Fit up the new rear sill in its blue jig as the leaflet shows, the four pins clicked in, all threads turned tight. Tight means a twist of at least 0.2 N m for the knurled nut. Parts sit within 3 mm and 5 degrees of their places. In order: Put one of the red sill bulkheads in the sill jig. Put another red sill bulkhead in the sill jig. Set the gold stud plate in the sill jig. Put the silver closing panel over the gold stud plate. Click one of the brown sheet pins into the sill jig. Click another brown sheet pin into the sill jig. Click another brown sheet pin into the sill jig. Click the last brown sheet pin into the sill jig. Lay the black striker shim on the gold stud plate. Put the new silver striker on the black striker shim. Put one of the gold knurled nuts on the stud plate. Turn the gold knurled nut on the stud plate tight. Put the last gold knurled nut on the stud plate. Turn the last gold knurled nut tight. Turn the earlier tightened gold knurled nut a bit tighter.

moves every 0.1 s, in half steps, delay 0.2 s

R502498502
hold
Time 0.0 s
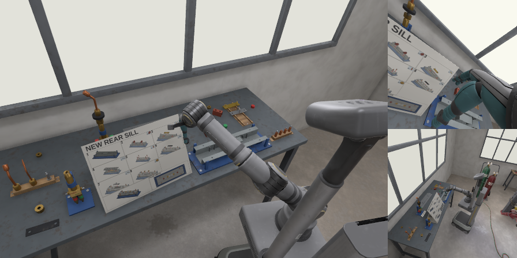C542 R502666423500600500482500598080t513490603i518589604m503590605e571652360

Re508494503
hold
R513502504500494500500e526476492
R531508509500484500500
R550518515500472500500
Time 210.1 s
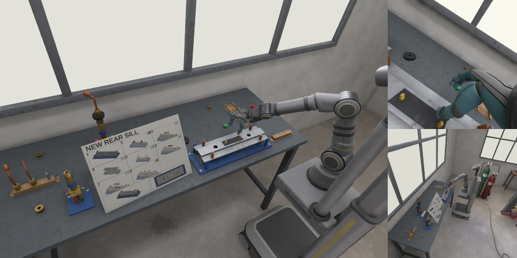C542 R570711485477597489456500590055t513506604i520572605m505574605e660633438

R536510636507502486500t500508500i500497500m500497500
R537510634507502486500t500501500i501500500m500499500
R537510634506502488500t500504500i500497500m500497500
R539510635507502486500t500497500i500499500m500499500
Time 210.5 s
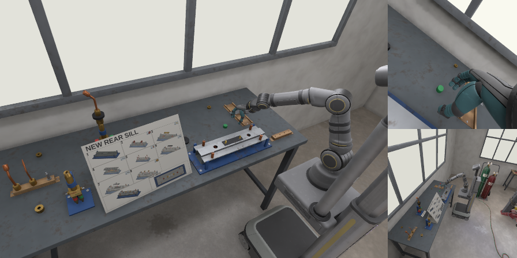C542 R576713506484598492456500590046t513511605i520570605m505570606e657636448

R537512634507502486500
R536512631507502486500i500501500
R535512624506500488500
R531512610506500489500
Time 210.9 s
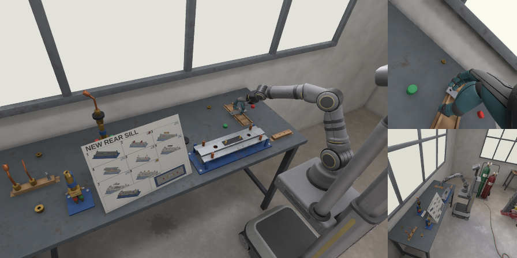C542 R582714528492600496457500590044t513512605i520568605m505568606e655642459

R526520590506500492500
R518532566
R511540539504502497500
R506538519
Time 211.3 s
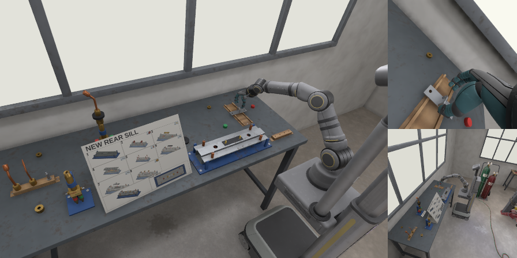C542 R587717546499600498457501590045t513510605i520569605m505568606e653651469

R503526508
R502514501500500500500
hold
hold
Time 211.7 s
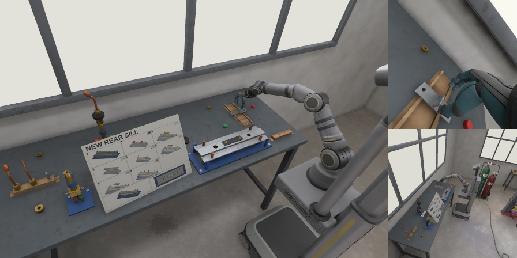C542 R588723551500600500458500591045t513510605i520569605m505568606e652655472

hold
hold
R502516501
R504532502
R504550502
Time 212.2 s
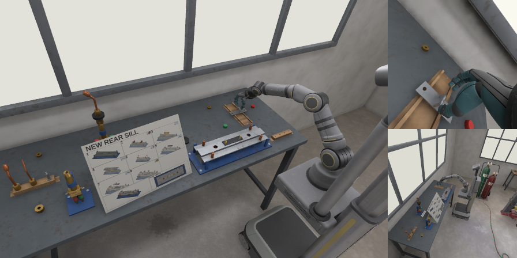C542 R588723551500600500458500591045t513510605i520569605m505568606e652655472

R502554501
R503548499
R503536499
R503522499
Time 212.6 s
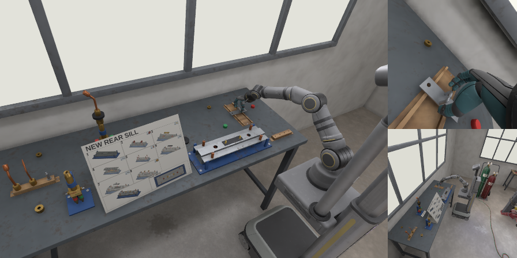C542 R589731552500600500457500591045t513510605i520569605m505568606e651657473

R502512501
hold
hold
hold
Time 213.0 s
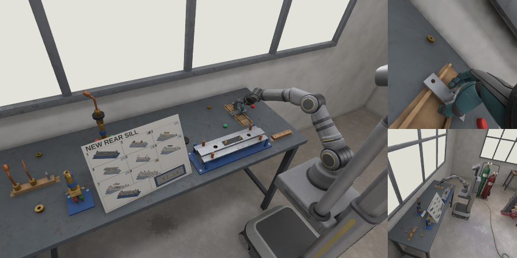C542 R589735551500600500458500591045t513510605i520569605m505568606e650658474

Rt500503500i500497500m500497500
Rt500505500i500495500m500495500
Rm500494500
Rt500505500i500495500m500494500
Rt500504500i500495500m500494500
Rt500504500i500494500m500494500
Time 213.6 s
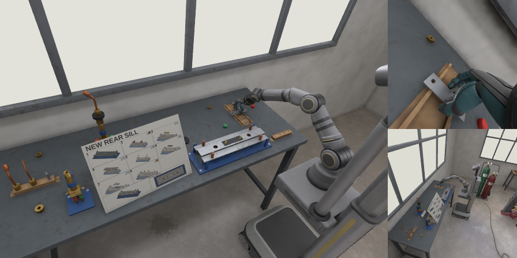C542 R589735551500600500458500591038t513514605i520565605m505564606e650658474

Rt500499500i500494500m500494500
Rt500499500i500494500m500499500
Rt500503499i500499499m500498499
Rt501512498i500498499m500496498
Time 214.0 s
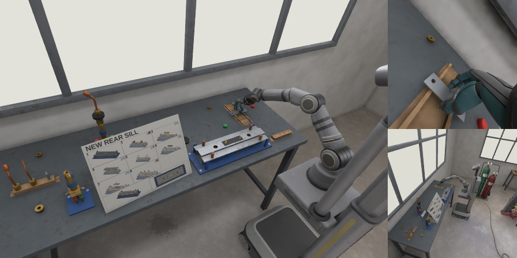C542 R589735551500600500458500591030t513516605i520559606m505558606e650658474

Rt501518496i499495498m500493497
Rt501518496i499493498m500492497
Ri499492498m500491497
hold
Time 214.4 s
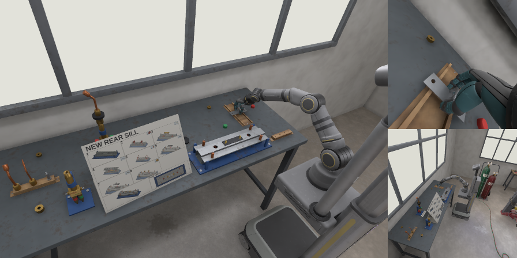C542 R589735551500600500458500591028t513517604i520558605m505557605e650658474

hold
R498480499t501517496e509494500
R496458498e511488497
R489432495500498500500e513482493
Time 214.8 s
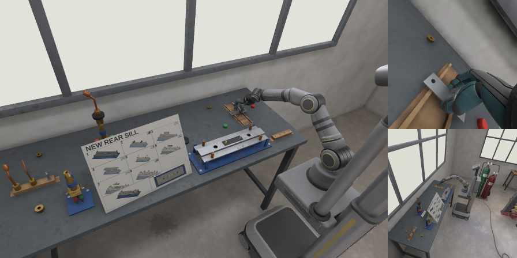C542 R589735551500600500458500591027t513518604i520557605m506557605e650658474

R482418491500494500500
R475410487
R471410487497494501500
R473416486497494501500
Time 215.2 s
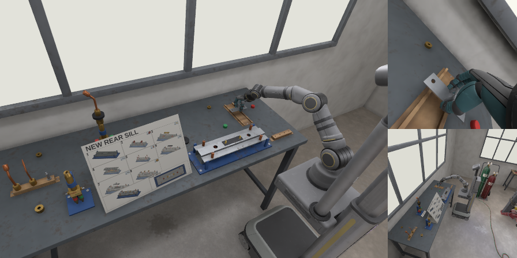C542 R587727551500600500457500590027t513518604i520557605m506557605e652656473

R477428488
R486450493499496502500
hold
hold
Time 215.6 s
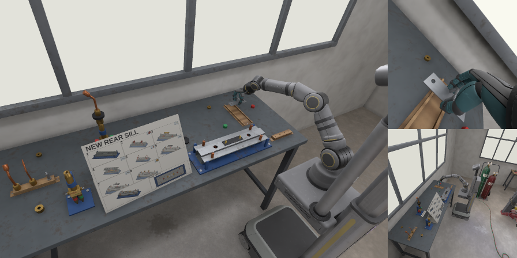C542 R583714549500600499454501589027t513518604i520557605m506557605e652654471

hold
hold
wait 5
B498502500
B492507500
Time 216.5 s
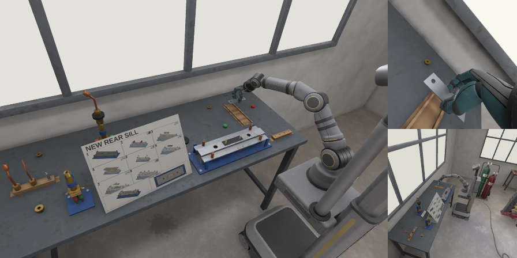C542 R582710548499600499453501588027t513518604i520557605m506557605e651654471

R501498498 B483514500
B473522500
B465529500
B458534500
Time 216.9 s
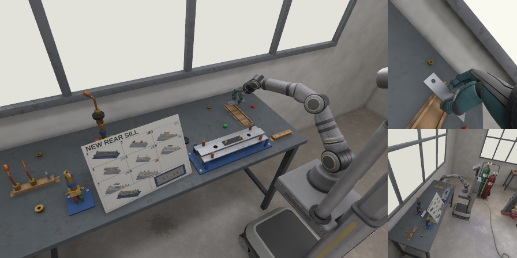C542 R581711543499600498453501588027t513518604i520557605m506557605e651654467

B452539501
R501498498 B448542501
B446544501
B446544500
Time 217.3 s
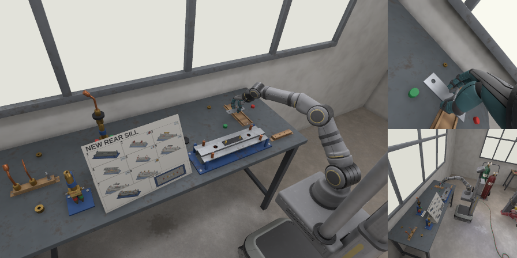C542 R576711520499600498453501588027t513518604i520557605m506557605e647654447

B448543500
B451540500
B455537500
B461532500
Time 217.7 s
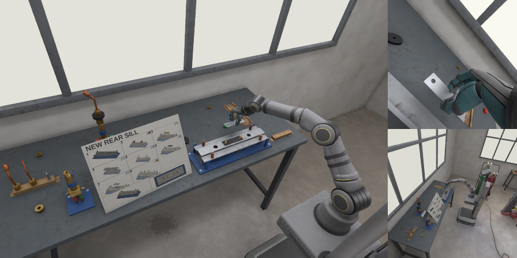C542 R570710492499600499453501588027t513518604i520557605m506557605e641654419

B469525501
B479517501
B488510500
hold
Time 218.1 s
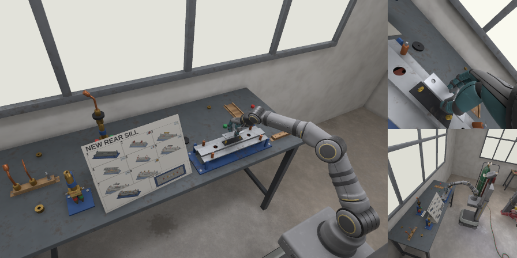C542 R566710473499600499453501588027t513518604i520557605m506557605e637654398

hold
hold
R506504501
R511510501498502499500
